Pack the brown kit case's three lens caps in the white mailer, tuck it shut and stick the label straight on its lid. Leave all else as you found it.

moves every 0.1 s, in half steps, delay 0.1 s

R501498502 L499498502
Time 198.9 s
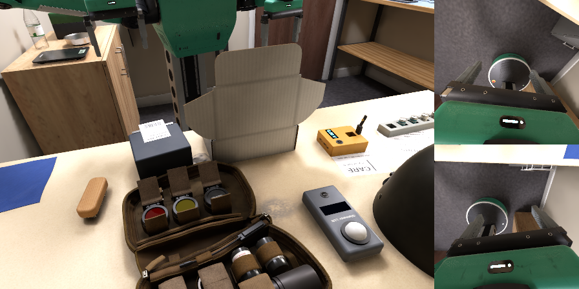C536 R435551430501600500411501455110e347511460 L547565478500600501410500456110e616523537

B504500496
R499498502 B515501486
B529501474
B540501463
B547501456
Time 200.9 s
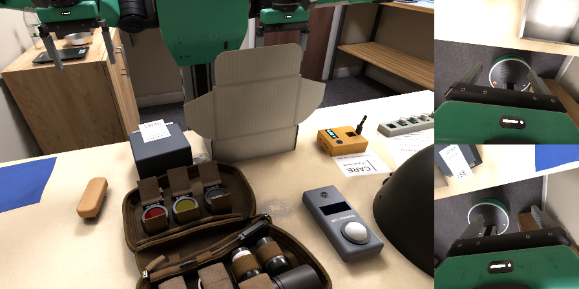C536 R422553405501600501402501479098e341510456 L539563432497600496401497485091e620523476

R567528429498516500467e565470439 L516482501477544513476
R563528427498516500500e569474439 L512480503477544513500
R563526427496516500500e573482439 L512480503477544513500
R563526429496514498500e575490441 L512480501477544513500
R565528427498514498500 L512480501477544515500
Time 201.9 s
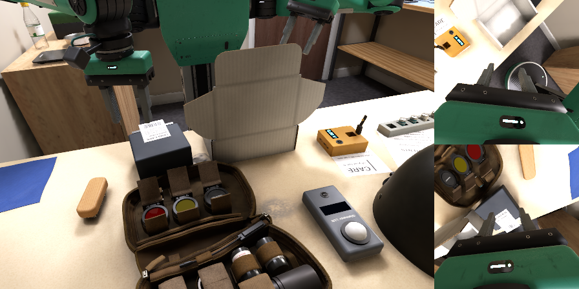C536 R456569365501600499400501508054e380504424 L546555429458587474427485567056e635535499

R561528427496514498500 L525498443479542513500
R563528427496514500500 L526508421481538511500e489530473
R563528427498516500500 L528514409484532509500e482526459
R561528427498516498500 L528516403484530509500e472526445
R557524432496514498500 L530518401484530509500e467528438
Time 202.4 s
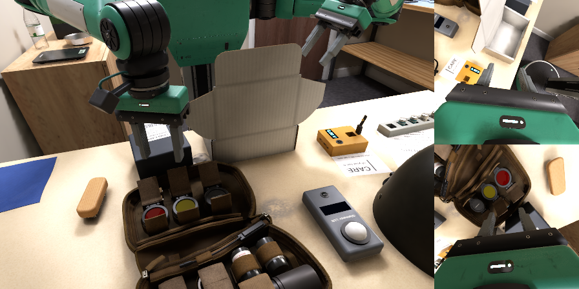C536 R474577345501600498402501522054e406510414 L554556409440577478456491589056e634543497

R536516460496510500500 L530518401484528509500e461524432
R511504488 L526516409486526507500
L512508444490516504500
R496496502
hold
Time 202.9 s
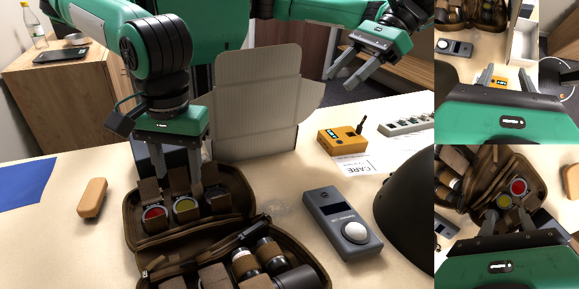C536 R480580337501600497404502527054e420515411 L560560388431570484477499597056e625548482

hold
hold
hold
R496498502 L498496500
R496496502
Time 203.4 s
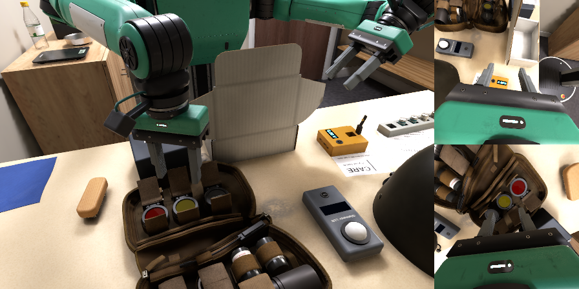C536 R480580337501600496404502527054e420516411 L560560388431571483476500597056e625548482

L496496502
hold
hold
hold
R502536502508498502500
R506570500514496505500
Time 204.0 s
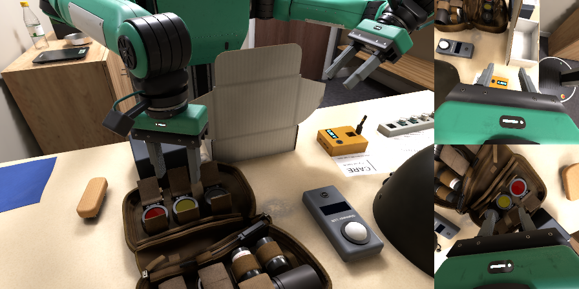C536 R480580337501600496404502527054e420515411 L560560388431571483476500597056e625548481

R508574496510496502500
R504548494
R498528498
R498520500
hold
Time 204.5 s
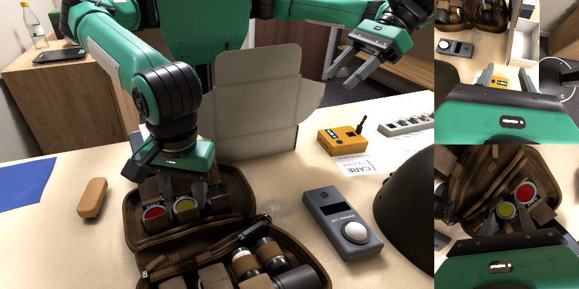C536 R481595336499600503403498525054e427526410 L560560388431571483476500597056e625548481

R500502502
hold
hold
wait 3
R498496504
hold
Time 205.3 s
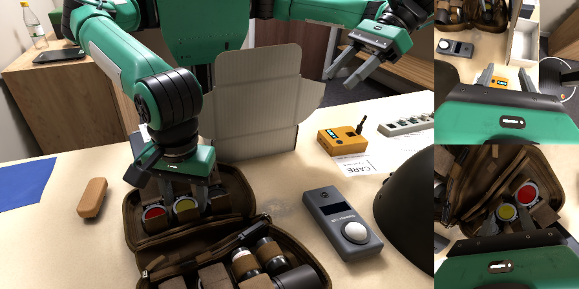C536 R481596335499600503403498525054e427527410 L560560388431571483476500597056e625548482

hold
hold
R500500504500500500494
hold
hold
hold
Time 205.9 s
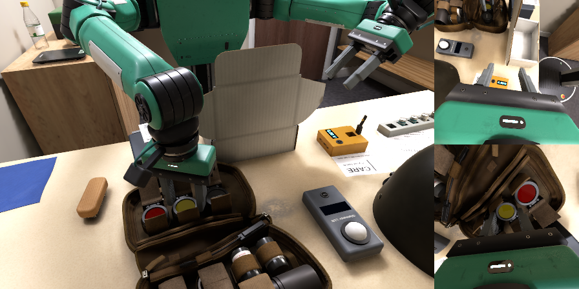C536 R482596336499600503403498525048e427527410 L560560388431571483476500597056e625548481

R498500502
R498506504
R498508504
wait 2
R498506502500500500484
hold
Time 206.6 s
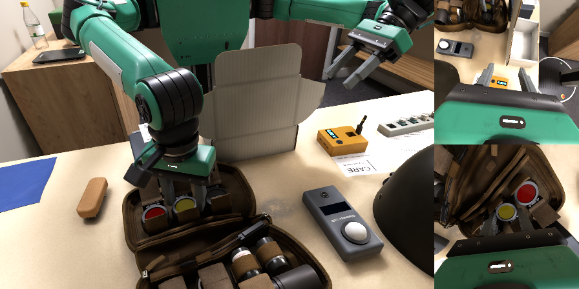C536 R481596336499600503403498525048e427527410 L560560388431571483476500597056e625548481

hold
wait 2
R500494502498500498500
R498482502496500498500
R496472504494500498500
R496468508492500498500
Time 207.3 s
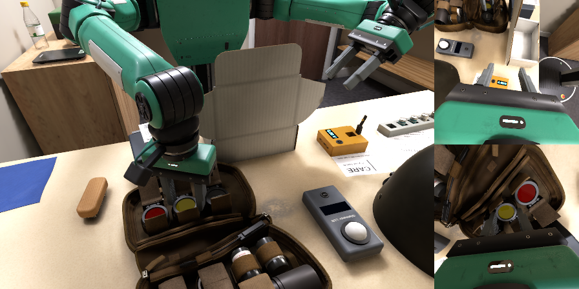C536 R481595336499600502403499525046e426526410 L560560387431571483476500597056e625548481

R496464510494500498500
R495454512
R493430514504498500500
R489412518508496502500e510462508
R470426541506490502500e467452513
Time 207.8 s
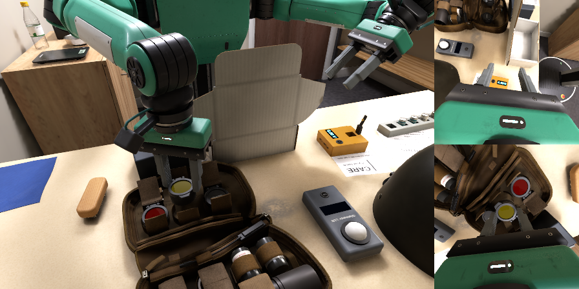C536 R481584338500600499403500524046e420518411 L560560388431571483476500597056e625548482

R453456568500484502500
R436476581496480500500
R436484583496478498500
R438488585496478498500
R440490587496478500500e404482538
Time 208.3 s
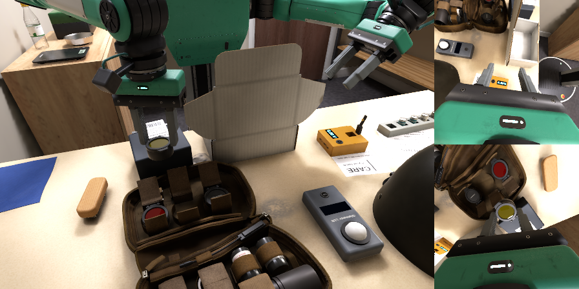C536 R468572354499600498400500510046e398506417 L560560388431571483476500597056e625548481

R440490589496478500500e408484542
R446490590496478500500
R476494589496478500500
R514498585496478500500
R559502563496484500500e524486493
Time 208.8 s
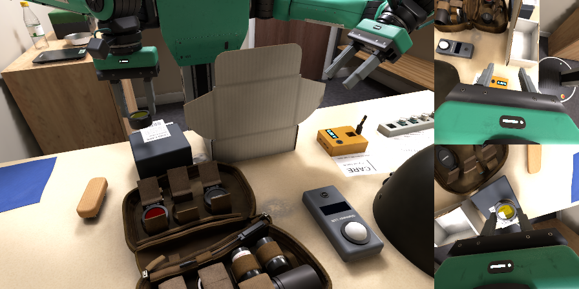C536 R456569378501600493401500490046e374502428 L560560388431571483476500597056e625548481

R590504538498490500500e565484473
R601508523e586488464
R605510517498496500500e592494464
R603508515498496498500e591496470
R603508515498496498500
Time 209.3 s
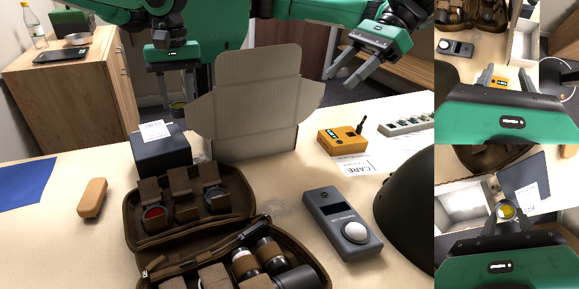C536 R478571388501600491402499480046e389499423 L560560387431571483476500597056e624548481

R601506514
R603508517498496500500
R603508517e601506486
R595506514498496498500e594506492
R558504509
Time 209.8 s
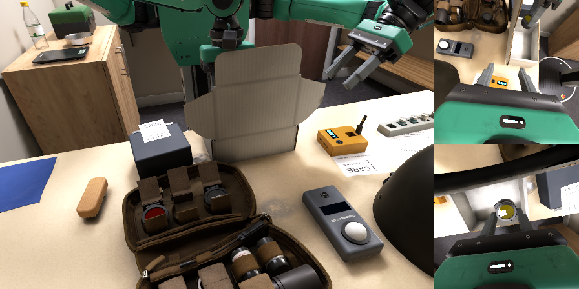C536 R506574392501600490403499477046e415499417 L560560388431571483476500597056e624548481

R518500505
hold
hold
hold
hold
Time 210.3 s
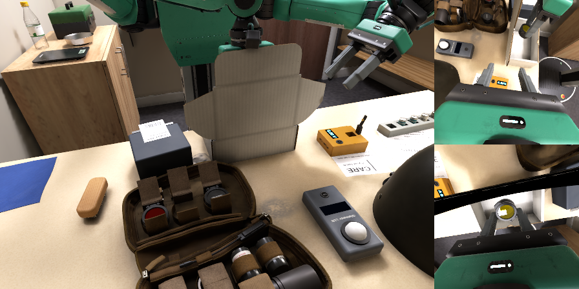C536 R514574393503599490403500476046e422499417 L560560388431571483476500597056e624548481

R500534494
R503570488
R507588486500498500500
R507580486e523546485
R502564490e519536489
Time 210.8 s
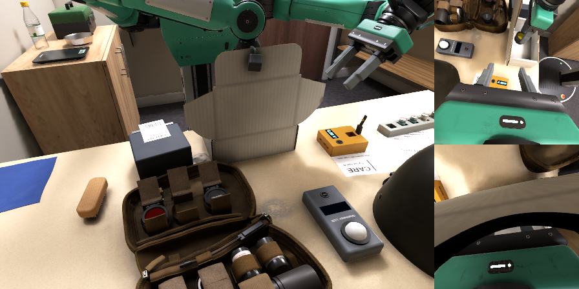C536 R515586391502599490403500476046e425506414 L560560388431571483476500597056e625548481

R500546494e512526493
R498522496
R498506500
hold
hold
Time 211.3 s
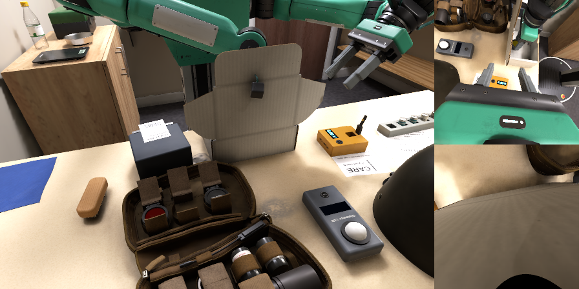C536 R516597389502599490403500475046e427511413 L560560388431571483476500597056e625548481

hold
R498502500500500500510
R498502500500500500509
hold
hold
R496472506
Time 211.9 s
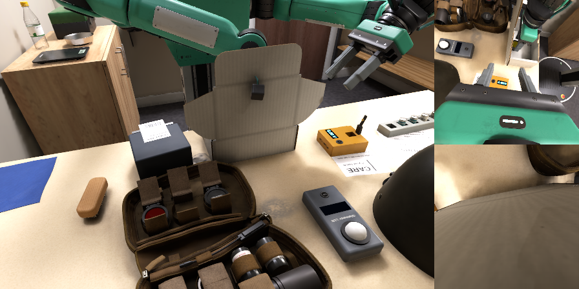C536 R516597389502599490403500475055e428511413 L560560388431571483476500597056e625548481

R495430512
R489400514
R481392515
R458414510e455458516
R424444501e429470515
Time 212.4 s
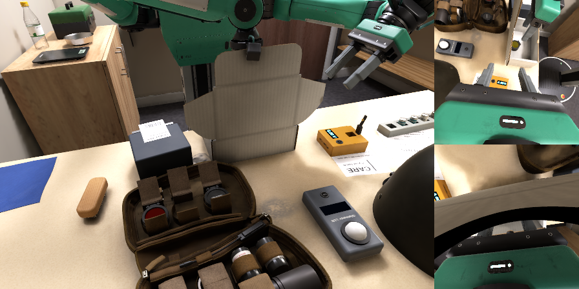C536 R513577392502599490403500475055e423502415 L560560388431571483476500597056e625548481

R400470492e411488512
R392486489502498500500e405500512
R392492487e407506514
R390494487e407512518
R390494489e409512524
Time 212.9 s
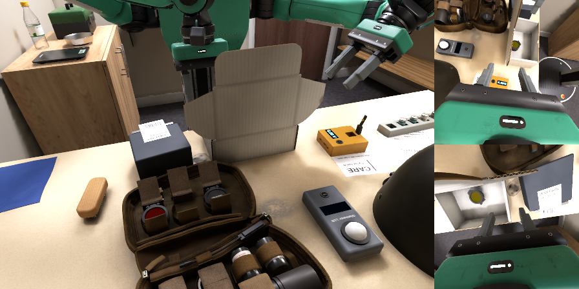C536 R486571389503599490403500474055e399498420 L560560388431571483476500597056e625548481

R394494489502500502500e415514526
R393494483e419516528
R397498475504498502500e427518529
R416502456e453520516
R443508429504496502500e490522496
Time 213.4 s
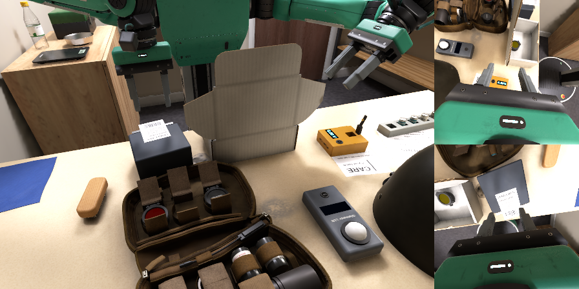C536 R458570383502600492404500474055e375502428 L560560388431571483476500597056e625548481

R480516413506496502500e533524471
R512520404506496502500e566522457
R530518403506494502500e586520452
R536518404504494502500
R538520404504496502500
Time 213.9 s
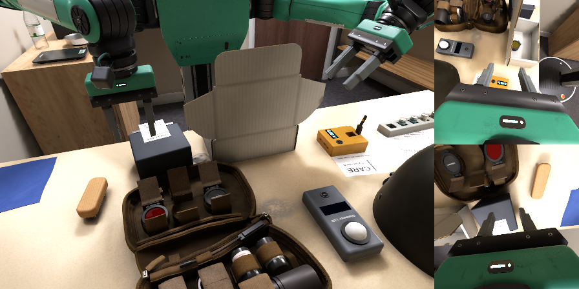C536 R457574358501600498405500469055e383507422 L560560388431571483476500597056e624548481

R538520406504496502500
R536518410504496502500
R534516417502496502500 L500498502
R531514427502496500500
R520508457
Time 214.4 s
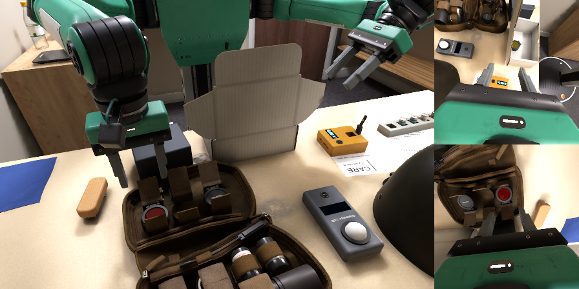C536 R466580334499600503406500466055e411518411 L560560388431571483476500597056e625548481

R509504486
hold
hold
hold
hold
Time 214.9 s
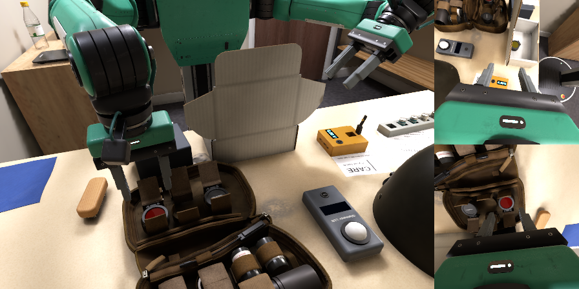C536 R468581330499600503406500465055e421522410 L560560388431571483476500597056e625548482

hold
R502498504
hold
hold
hold
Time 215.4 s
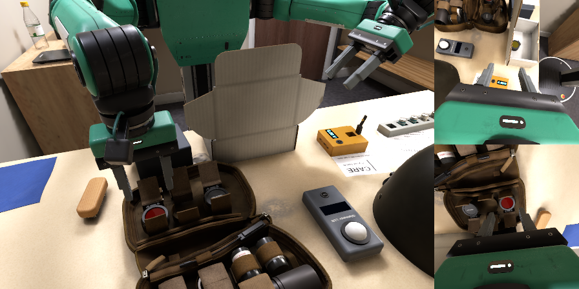C536 R469581330499600502406500465055e422522410 L560560388431571483476500597056e625548482

B502500500
B508501500
B514501500
B513501500
hold
hold
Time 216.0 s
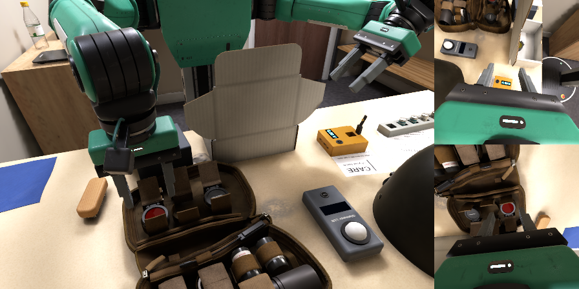C536 R470581325499600503406500465055e424522406 L562560383431571483476500597056e626548477

hold
hold
hold
hold
hold
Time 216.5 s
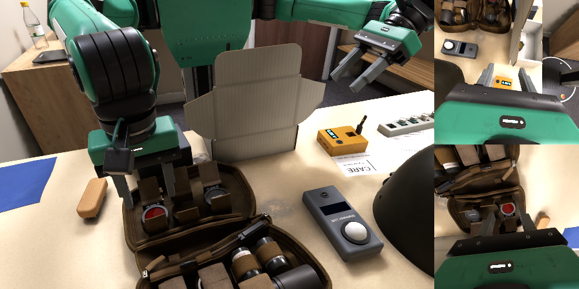C536 R470581325499600503406500465055e423522406 L561560383431571483476500597056e626548477

hold
R491510518
R487524529
R487536525
R493544512
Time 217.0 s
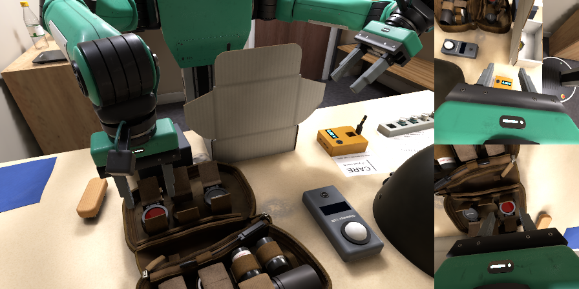C536 R469584328499600502406500465055e418521406 L561560383431571483476500597056e626548477

R498548504
R500542502
R498528504
R498516504
hold
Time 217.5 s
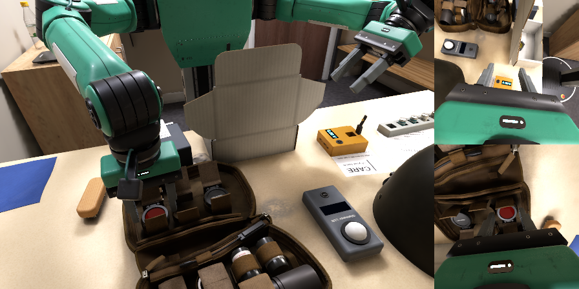C536 R468595330499600503406500465055e415526405 L561560383431571483476500597056e626548477

hold
hold
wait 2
R498496504
hold
hold
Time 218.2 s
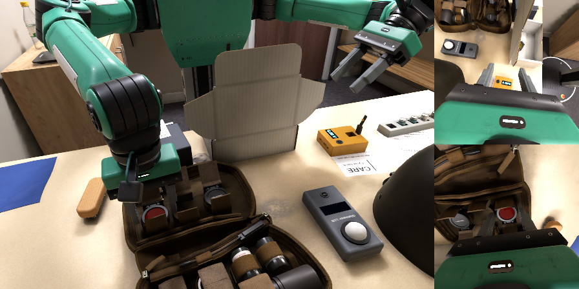C536 R468595330499600503406500465055e415527405 L561560383431571483476500597056e626548477

R498498502
hold
R498498502500500500493
hold
R498500504
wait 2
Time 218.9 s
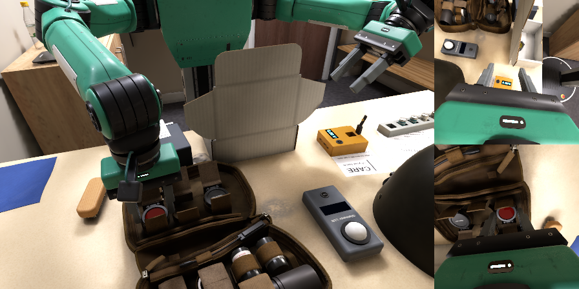C536 R468596330499600503406500465048e415527405 L561560383431571483476500597056e626548477

R498502502
R498506502
hold
hold
hold
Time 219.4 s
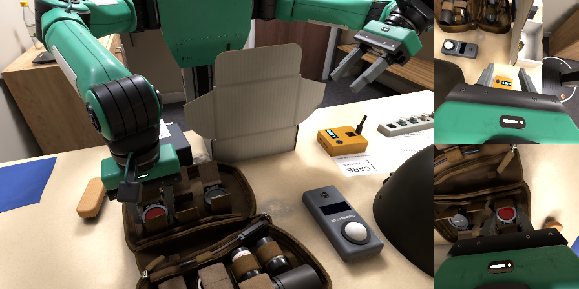C536 R468596330500600503406501465048e415527405 L561560383431571483476500597056e626548477

R498504502500500502484
hold
hold
hold
R498498502
R498488504498500500500
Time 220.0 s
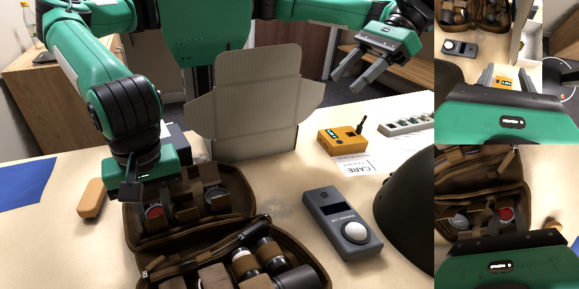C536 R468596330499600502406500465032e415527405 L561560383431571483476500597056e626548477

R496478504496500498500
R496470506492500498500
R496466508492500498500
R495462512
R495444514500500500500
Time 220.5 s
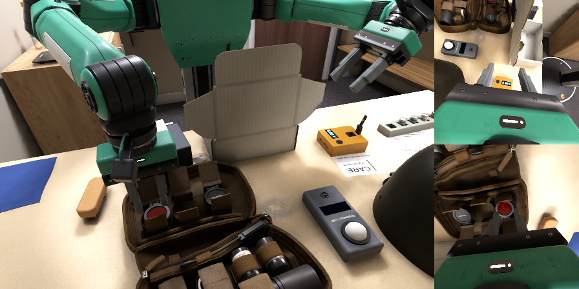C536 R467589331501600498406500465032e410523406 L561560383431571483476500597056e626548477

R495418514506502502500
R489416532508508502500e498456510
R477442565504514500500
R466470591498518500500 L498498502
R460484598496520500500
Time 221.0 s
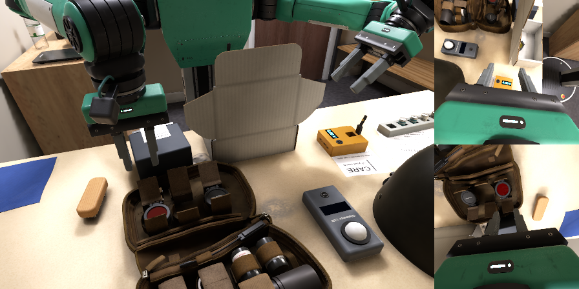C536 R464573341500600501404500472032e404512410 L562560383431570483476500597056e626548477

R462490600496522500500
R463492600496522500500e418478540
R465492601496520500500e426482541
R471492603496520498500e432486541
R489494602498520498500e455486532
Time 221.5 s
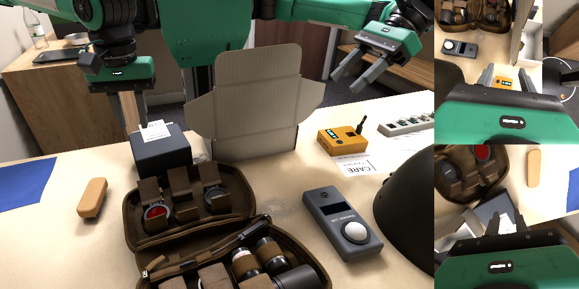C536 R454570368499600496400499491032e379505421 L561560383431571483476500597056e626548477

R520496595498520500500
R555500579498516500500
R584504556500510500500
R598508538500506500500e580482466
R603508529e590482466
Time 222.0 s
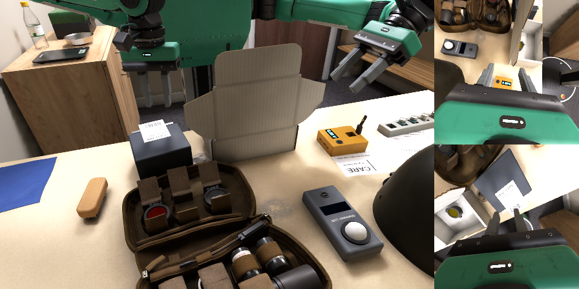C536 R466570388499600494400499505032e377501424 L561560383431571483476500597056e626548477

R605506527500502498500e594488468
R603506527500502498500e595494470
R601506524498502498500e597496474
R603508525498502500500e601498478
R601508525e601502484
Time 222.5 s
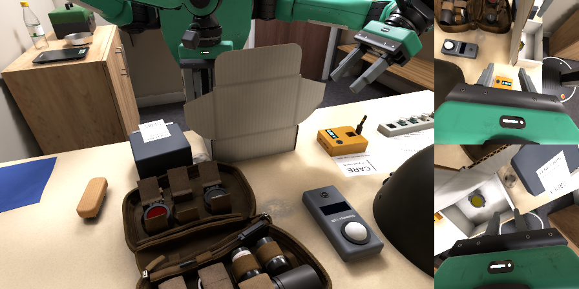C536 R494573394499600493400499507032e402497416 L561560383431571483476500597056e626548477

R601506525500502498500e601504488
R603506525498504498500
R603506525
R579504520
R536502510
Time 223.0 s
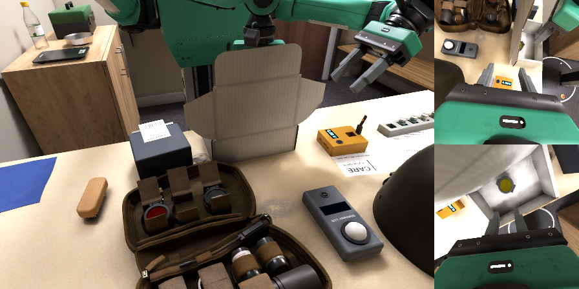C536 R522575401499600493400499510032e430497413 L562560383431571483476500597056e626548477

hold
hold
hold
hold
hold
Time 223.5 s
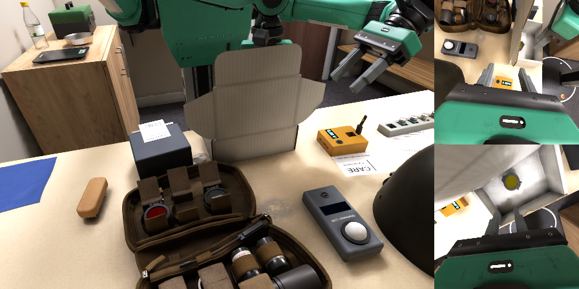C536 R524575401499600493400500510032e434498414 L561560383431571483476500597056e626548477

hold
R496498500
hold
hold
hold
R454494492500500500523
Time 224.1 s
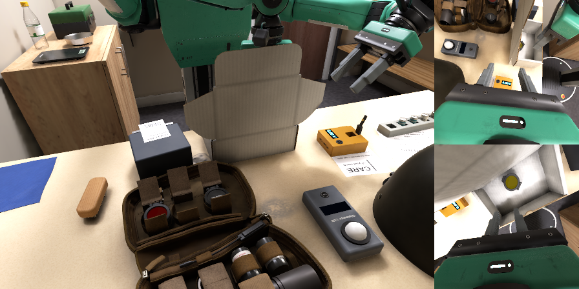C536 R524575401499600493400500509032e434498413 L561560383431571483476500597056e626548477

R409492482e418494498
R387490477502498498500e398494501
R389490477502496500500
R393488477
R393490479500498502500
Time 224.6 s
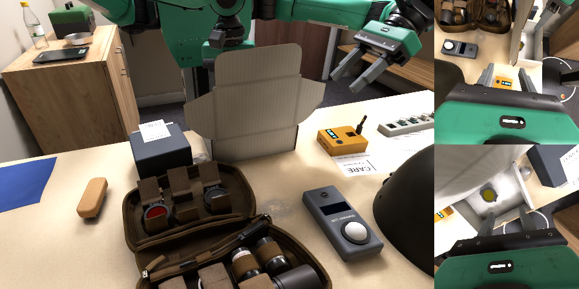C536 R501573396500600493400500508055e413496414 L561560383431571483476500597056e626548477

R393490479500498500500e405506520
R391490477502498500500e407508524
R393490477502498500500e411512526
R395492477500496502500
R395490471500496502500
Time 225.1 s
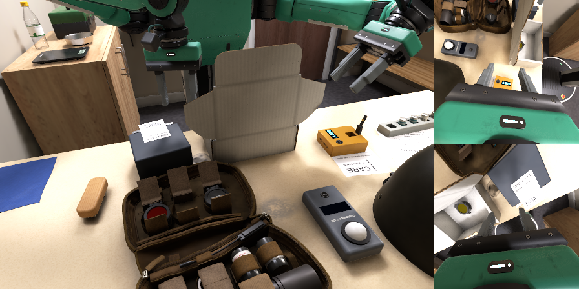C536 R472571389500600494400500506055e387498420 L561560383431571483476500597056e626548477

R402494462502494502500
R425502437502488500500e463522512
R456510416502484500500
R492514406504482502500
R520518403504480502500
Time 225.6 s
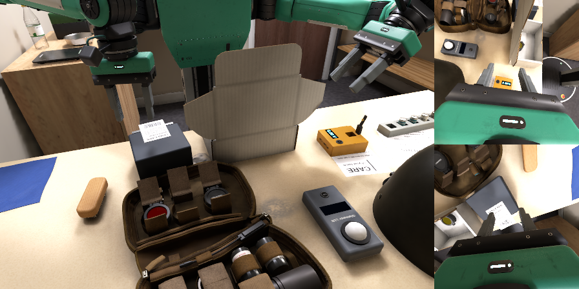C536 R453572372501600495400500495055e372504425 L561560383431571483476500597056e626548477

R536520402502478502500
R538518402502478500500e590522452
R540518402502480500500
R540520404500480500500
R540522402500480500500
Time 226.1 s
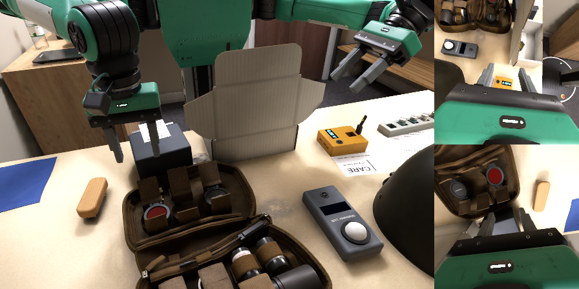C536 R461577346500600499403500476055e392511413 L561560383431571483476500597056e626548477

R538518408500480500500
R527510443500488500500
hold
hold
hold
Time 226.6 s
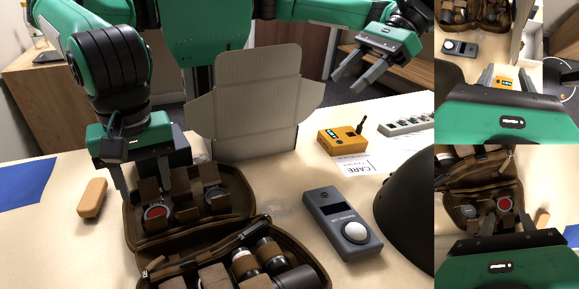C536 R467581330500600500406500466055e413519407 L561560383431571483476500597056e626548477

R502500502
hold
R502500502
R502500502
hold
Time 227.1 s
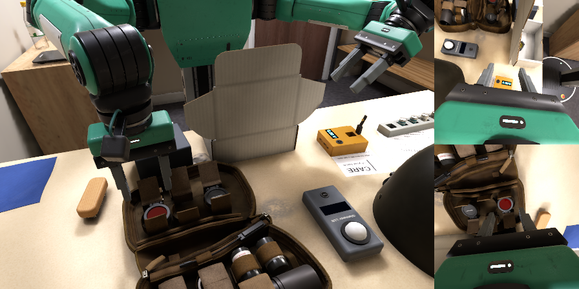C536 R468581330500600500406500466055e413519407 L561560383431571483476500597056e626548477

hold
R500498504
hold
R500512504
R502544504500502500500
R504564504
